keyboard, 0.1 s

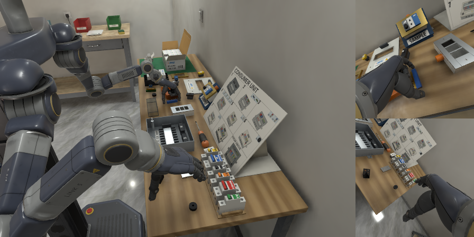R -25 430 360, 0 100 0, 81 0 58, 96, tips 15 -12 123, 21 106 124, 4 106 125, -13 107 122, -28 104 102. L -57 641 1140, 6 98 -18, -96 1 -28, 52, tips 15 -1 125, 15 -92 125, 6 -44 74, -10 -41 66, -21 -39 59. Base. Camera 656, -2 56 83, 100 4 0

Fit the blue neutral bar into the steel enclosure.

L> x7 index 0 1 0
